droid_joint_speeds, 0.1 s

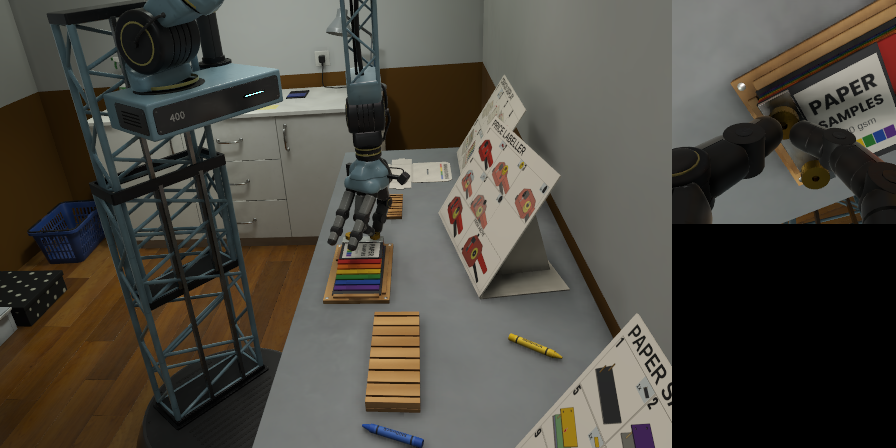R joints -19 55 19 130 -104 17 -142, 414 265 78, 1 -1 -100, 12 -99 1, 4, tips 0 -13 176, 30 125 157, 0 14 176, -30 122 160. Torso joints 757. Camera 1268 -627 704, -67 60 -44, 70 71 -9

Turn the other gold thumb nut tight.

[0.35, 0.13, 0.41, 0.00, 0.24, 0.41, 1.34, 1.00, 0.000, 0.040, -0.012, 0.000, -0.050, 0.040, 0.000, -0.060, -0.023, 0.000, -0.045, 0.033, 0.002]
